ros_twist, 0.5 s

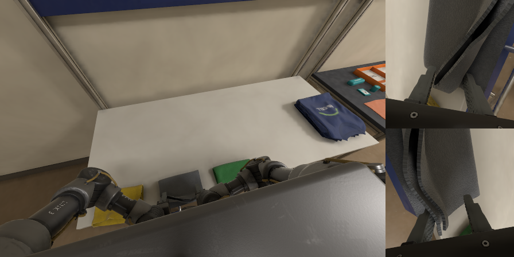R 257 -81 865, 71 -1 -70, 70 0 71, 44. L 258 81 865, 72 -1 -70, -70 1 -72, 44. Base. Head -14 54. Camera 121 -18 1604, 56 -14 -81, -25 -97 0

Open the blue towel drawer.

right_twist: {linear: {x: -0.015, y: -0.001, z: 0.027}, angular: {x: 0.00, y: 0.02, z: 0.00}}
right_gripper: {position: 0.044}
left_twist: {linear: {x: -0.014, y: 0.002, z: 0.025}, angular: {x: 0.00, y: 0.03, z: 0.00}}
left_gripper: {position: 0.044}
cmd_vel: {linear: {x: 0.000, y: 0.000}, angular: {z: 0.000}}
head: {pan: 0.00, tilt: 0.00}
